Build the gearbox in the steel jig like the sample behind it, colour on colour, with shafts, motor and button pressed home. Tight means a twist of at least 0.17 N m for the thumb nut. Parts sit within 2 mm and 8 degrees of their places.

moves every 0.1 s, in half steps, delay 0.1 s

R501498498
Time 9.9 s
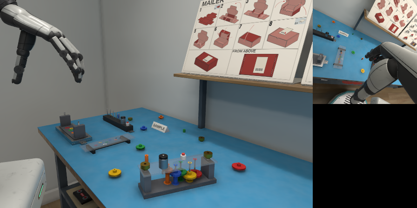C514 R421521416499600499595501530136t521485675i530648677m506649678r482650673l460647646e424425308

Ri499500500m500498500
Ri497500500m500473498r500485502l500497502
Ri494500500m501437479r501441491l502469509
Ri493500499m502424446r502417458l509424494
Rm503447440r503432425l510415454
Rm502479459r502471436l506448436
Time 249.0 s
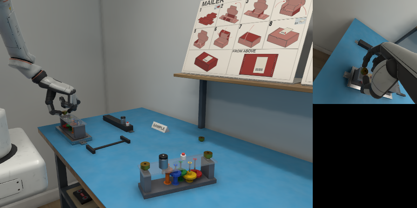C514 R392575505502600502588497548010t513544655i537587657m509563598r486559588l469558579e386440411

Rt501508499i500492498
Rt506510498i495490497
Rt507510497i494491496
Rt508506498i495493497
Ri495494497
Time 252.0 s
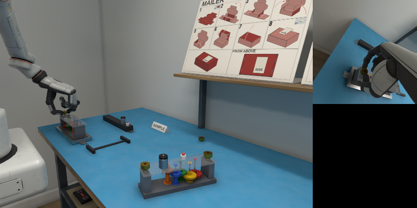C514 R392575504502600502588497548005t518547655i531584657m509563598r486559588l469558579e386440411

hold
Rt503499500i498501500
Rt501496500i499504500
Rt501496500i500505500
Rt497498500i504503500
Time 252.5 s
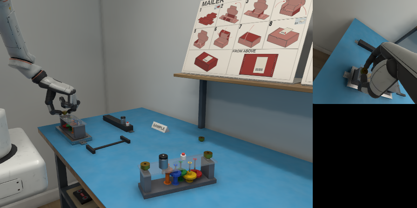C514 R392575505502600502588497548011t524543655i525587657m509563598r486559588l469558579e386440411

Rt490501500i509499500
Rt486505500i513495500
Rt487507500i511494500
Rt494507499i505494499
Rt502508499i499492498
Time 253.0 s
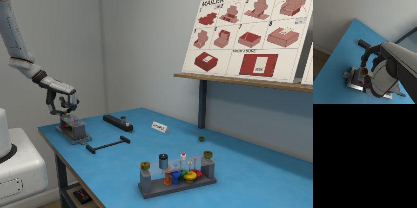C514 R392575505502600502588497548005t509548655i540584657m509563598r486559588l469558579e386440411

Rt507510498i495490497
Rt508507498i494492497
hold
Rt508505498
Rt509505497i495494496
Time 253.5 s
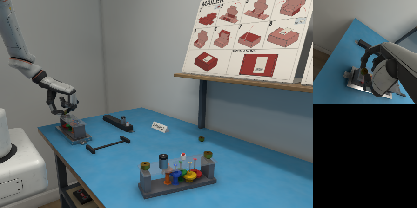C514 R392575505502600502588497548000t512551655i538580657m509563598r486559588l469558579e386440411

Rt510505497i494494496
Rt510505497i493495496
Rt510506497i493494496
Rt510508496i495493496
Rt509509496i497493496
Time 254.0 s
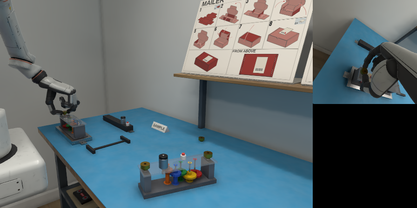C514 R392575504502600502588497548006t519546655i529584657m509563598r486559588l469558579e386440411

Rt504500499i497501499
Rt502498500i498503500
Rt501496500i499505500
Rt499497500i502504500
Rt493499500i507501500
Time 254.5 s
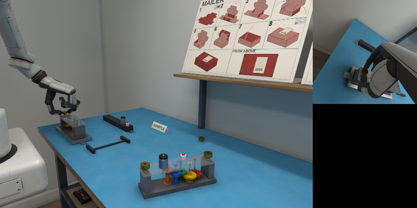C514 R392575505502600502588497548012t524543655i525589657m509563598r486559588l469558579e386440411

Rt487503500i512497500
Rt486506500i513493500
Rt491507499i508493499
Rt499508499i501493499
Rt505509498i495491497
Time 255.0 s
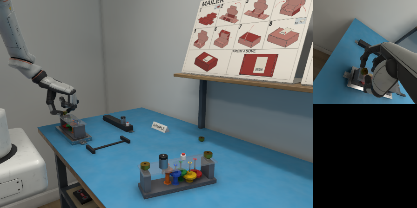C514 R392575505502600502588497548003t508548654i541582656m509563598r486559588l469558579e386440411

Rt507510498i494491497
Rt507506499
Rt508505498i496494497
R501500498t509504497i495494496
Rt510504497i494495496
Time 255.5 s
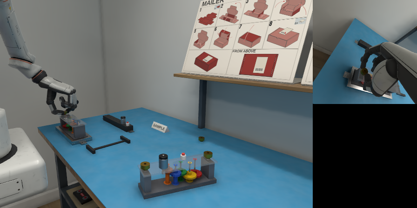C514 R392575505502600502588497548000t512551655i538580657m509563598r486559588l469558579e386440411

Rt510505497i493495496
Rt511506497i494494496
Rt510507497i495494496
Rt509508496i496493496
Rt508509496
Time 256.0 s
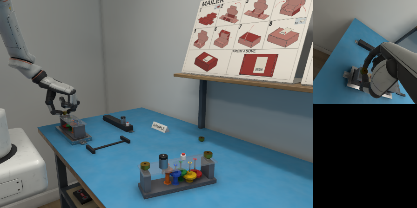C514 R392575504502600502588497548006t520546655i528584657m509563598r486559588l469558579e386440411

Rt504499500i498502500
Rt502496500i499505500
Rt500496500i500505500
Rt496498500i505502500
Rt489502500i510498500
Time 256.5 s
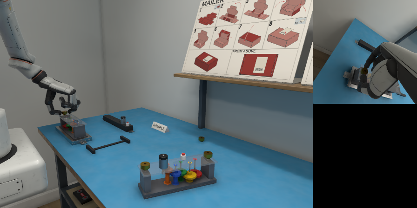C514 R392575505502600502588497548013t524542654i526589657m509563598r486559588l469558579e386440411

Rt485505500i513495500
Rt488507500i511494500
Rt496507499i504493499
Rt503509499i497492498
Rt507510498i494490497
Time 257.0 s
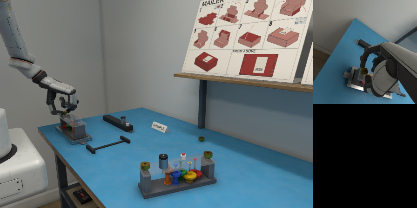C514 R392575505502600502588497548001t509550654i541581656m509563598r486559588l469558579e386440411

Rt508507499i495492497
hold
Rt508505498i494494496
Rt509505497
Rt510505497i493495496
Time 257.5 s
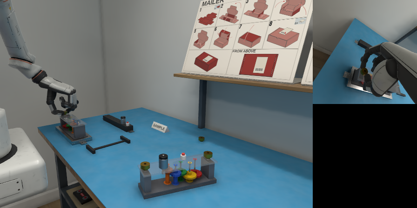C514 R392575505502600502588497548000t512551655i537581657m509563598r486559588l469558579e386440411

Rt511506496i493494495
Rt512506496i494494495
Rt511507496i496493496
Ri497492496
Rt503499500i497501500
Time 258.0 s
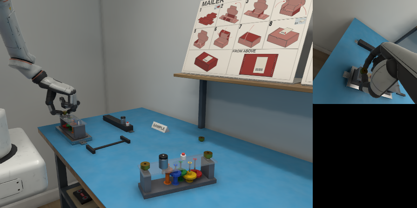C514 R392575504502600502588497548006t522546655i527584657m509563598r486559588l469558579e386440411

Rt502497500i499504500
Rt502496500i500505500
Rt499497500i503503500
Rt492500500i508500500
Rt486504500i513496500
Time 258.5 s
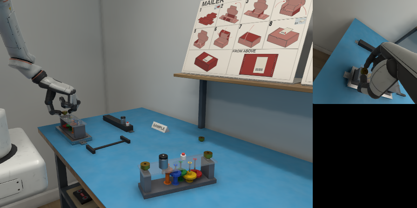C514 R392575505502600502588497548013t523542655i527589657m509563598r486559588l469558579e386440411

Rt486507500i512494500
Rt492507499i506494499
Rt500508499i499493499
Rt506510498i495491497
Rt507509498i494490497
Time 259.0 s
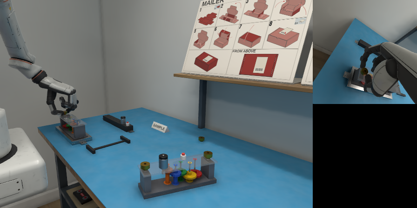C514 R392575505502600502588497548000t509551654i539581656m509563598r486559588l469558579e386440411

Rt508506499i495493497
Rt508505498
Rt509505497i495494496
Rt510505497i494494496
Rt511505497i494494496
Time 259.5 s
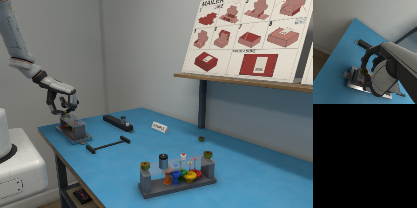C514 R392575504502600502588497548001t512550655i536581657m509563598r486559588l469558579e386440411

Rt511506497i494494496
Rt511507496i495493495
Rt510508496i496493496
hold
Rt503497500i498503500
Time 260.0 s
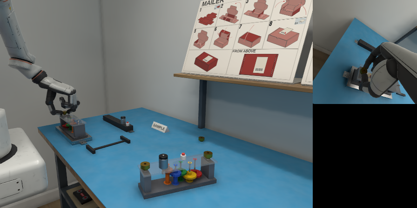C514 R392575504502600502588497548005t522547655i526583657m509563598r486559588l469558579e386440411

Rt502495500i499506500
Rt501495500i501506500
Rt495498500i506502500
Rt488502500i511498500
Rt485506500i513494500
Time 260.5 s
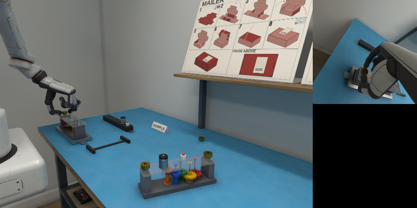C514 R392575505502600502588497548014t521541655i530589657m509563598r486559588l469558579e386440411

Rt489508500i509493500
Rt497508499i502493499
Rt505509498i497491497
Rt508510497i494490496
Rt508506498i495493497
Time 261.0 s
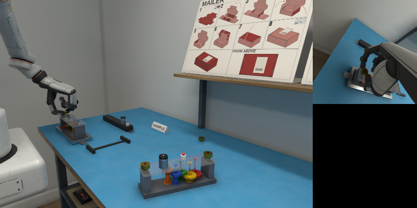C514 R392575505502600502588497548000t510552654i540580656m509563598r486559588l469558579e386440411

Ri495494497
Rt508505498i494494497
Rt509505497i494494496
Rt511505497i494494496
Rt511505497i494494496
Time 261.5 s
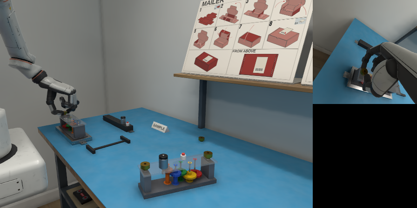C514 R392575504502600502588497548002t513550655i535582657m509563598r486559588l469558579e386440411

Rt511506497i494494496
Rt510508496i495493496
Rt509508496
Rt504499500i498502500
Rt503496500i500506500
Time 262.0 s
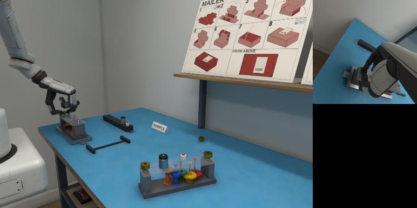C514 R392575504502600502588497548006t523546654i525583656m509563598r486559588l469558579e386440411

Rt502495500i500506500
Rt497497500i504503500
Rt490501500i509499500
R501500498t486505500i513495500
Rt487507500i511494500
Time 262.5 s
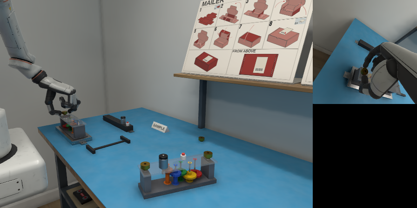C514 R392575505502600502588497548012t517542655i533588657m509563598r486559588l469558579e386440411

Rt494507499i505494499
Rt502508498i499492498
Rt507510498i495490497
Rt508507499i494492497
Rt508506499
